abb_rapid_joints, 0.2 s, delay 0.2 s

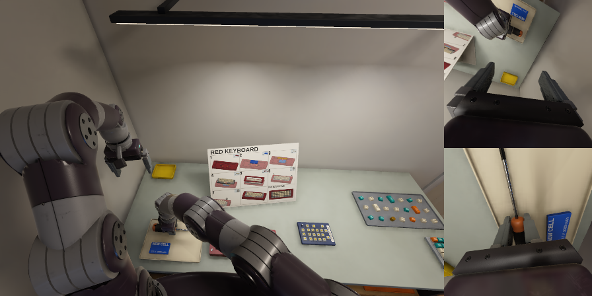R joints -53 86 8 42 3 41 -39, 378 246 878, 0 6 -100, -100 0 0, 26. L joints 21 18 13 96 0 53 -9, 432 334 1221, 0 0 -100, -21 98 0, 94. Torso joints 888. Base. Head 4 45. Camera 24 8 1765, 70 4 -71, 6 -100 0
T_ROB_R: MoveAbsJ [-53.0,86.3,7.9,42.3,3.1,40.9,-39.5], vmax, fine, tool0;
T_ROB_R: g_MoveTo 26.4;
T_ROB_L: MoveAbsJ [21.1,17.7,12.9,96.4,-0.2,52.8,-8.5], vmax, fine, tool0;
T_ROB_L: g_MoveTo 94.0;
Set_torso [887.6];
Set_base [0.0,0.0,0.0];
Set_head [3.5,45.5];

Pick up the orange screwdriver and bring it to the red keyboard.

T_ROB_R: MoveAbsJ [-53.0,85.6,8.0,42.8,3.2,41.1,-39.5], vmax, fine, tool0;
T_ROB_R: g_MoveTo 16.4;
